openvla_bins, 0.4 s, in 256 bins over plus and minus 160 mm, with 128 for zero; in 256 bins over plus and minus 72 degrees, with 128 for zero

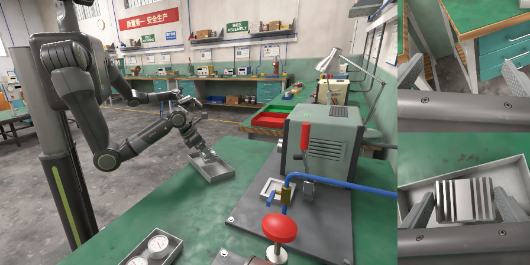R 41 86 893, 60 69 41, 26 32 -91, 83. L -31 -153 1389, 64 55 -54, -77 44 -46, 110. Camera 445, -6 -94 -34

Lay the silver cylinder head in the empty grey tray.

131 152 138 128 128 128 162 128 128 128 128 128 128 255
